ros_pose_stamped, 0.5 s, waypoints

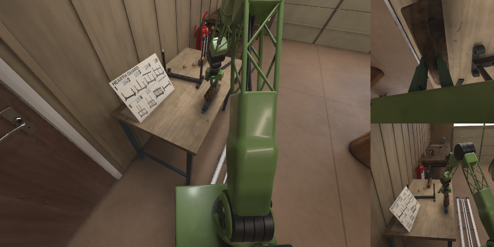R 835 -62 855, 6 -12 -99, 51 86 -7, 21. Base. Camera 15 190 1487, 62 -4 -78, -6 -100 0
pose: {position: {x: 0.8354, y: -0.0621, z: 0.8555}, orientation: {x: 0.261, y: 0.963, z: -0.050, w: 0.047}}
gripper: {position: 0.0212}
base: {forward: 0.0000, left: 0.0000, turn_left: 0.000}

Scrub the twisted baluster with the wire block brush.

pose: {position: {x: 0.7868, y: -0.0330, z: 0.8514}, orientation: {x: 0.261, y: 0.963, z: -0.050, w: 0.047}}
gripper: {position: 0.0000}
base: {forward: 0.0001, left: 0.0000, turn_left: 0.000}
